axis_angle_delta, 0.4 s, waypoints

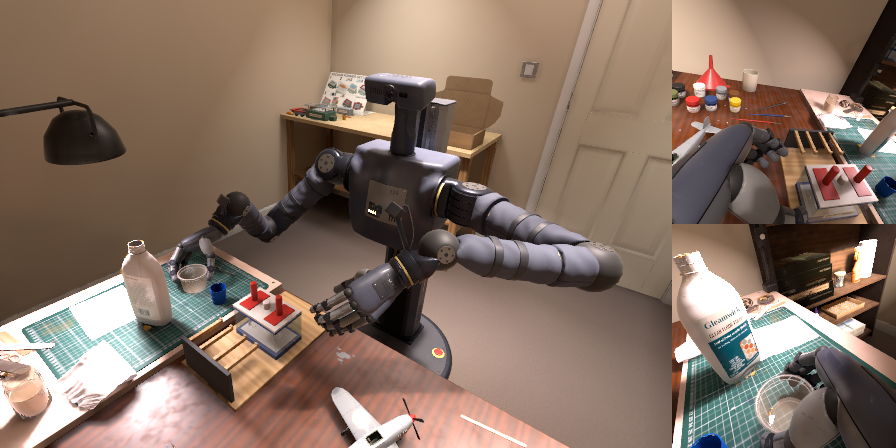R 603 -261 40, 51 50 -70, 70 -71 0, 64, tips 15 7 124, 21 85 125, 4 86 125, -13 83 121, -28 83 109. L 563 137 149, 10 -77 -63, -99 -12 -1, 63, tips 15 -8 124, 21 -85 125, 4 -86 125, -12 -85 121, -28 -93 108. Base. Camera 995 459 593, -72 -52 -47, -60 80 4

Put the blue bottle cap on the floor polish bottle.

right position: -1.3 -1.3 1.8; rotation: 0.06 -0.90 0.43 0.1; gripper: 8.2; thumb: 0.1 -0.8 0.0; index: 0.0 1.0 0.0; middle: 0.0 1.0 0.0; ring: 0.0 1.3 0.0; little: 0.0 1.4 -0.3
left position: 1.3 -9.1 -2.0; rotation: 0.86 0.05 -0.50 7.7; gripper: 5.3; thumb: 0.0 -0.5 0.0; index: 0.0 0.4 0.0; middle: 0.0 0.3 0.0; ring: 0.0 0.2 0.0; little: 0.0 0.7 0.2
